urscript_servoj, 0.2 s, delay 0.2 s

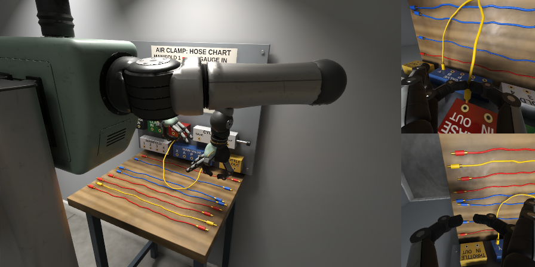R joints 100 64 -117 133 -68 -11 66, 381 -266 146, 7 7 -100, -1 100 7, 17, tips 0 -18 129, 23 101 130, 0 16 130, -23 102 129. L joints 92 25 -104 93 -57 3 69, 568 13 165, 9 -33 -94, 0 94 -33, 1, tips 0 11 129, 23 -78 145, 0 -8 131, -23 -78 145. Torso joints 867. Base. Camera -295 -495 604, 85 37 -37, 41 -91 3
servoj([1.7381, 1.1105, -2.0344, 2.3263, -1.1952, -0.1934, 1.1480]) # right
rq_move(222) # right
set_thumb([0.000, -0.018, 0.129]) # right
set_index([0.023, 0.101, 0.130]) # right
set_middle([0.000, 0.016, 0.130]) # right
set_ring([-0.023, 0.102, 0.129]) # right
servoj([1.6014, 0.4344, -1.8165, 1.6148, -0.9913, 0.0575, 1.2081]) # left
rq_move(254) # left
set_thumb([0.000, 0.011, 0.129]) # left
set_index([0.023, -0.078, 0.145]) # left
set_middle([0.000, -0.008, 0.131]) # left
set_ring([-0.023, -0.078, 0.145]) # left
set_torso([0.867])
set_base([0.000, 0.000, 0.0000])

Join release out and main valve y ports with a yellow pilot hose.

set_index([0.023, 0.103, 0.129]) # right
set_middle([0.000, 0.017, 0.130]) # right
servoj([1.6064, 0.4150, -1.8142, 1.5626, -0.9973, 0.0845, 1.1842]) # left
rq_move(255) # left
set_thumb([0.000, 0.001, 0.123]) # left
set_middle([0.000, 0.009, 0.119]) # left
set_ring([-0.023, -0.079, 0.145]) # left
set_base([0.000, 0.000, 0.0001])
